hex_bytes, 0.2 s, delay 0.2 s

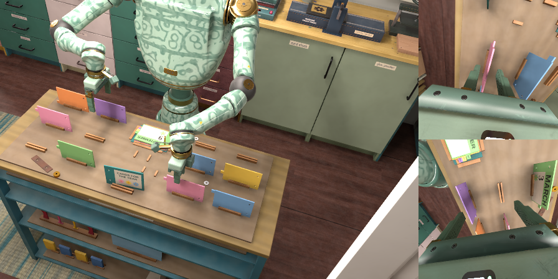R -331 978 1124, 0 100 0, -31 0 -95, 110. L -5 1042 825, 0 100 0, 30 0 95, 36. Base. Camera 1166, 7 72 69, 100 -10 0

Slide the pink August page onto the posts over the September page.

8008008008008008000007FA7FA83F7F48017F8FFB800800800
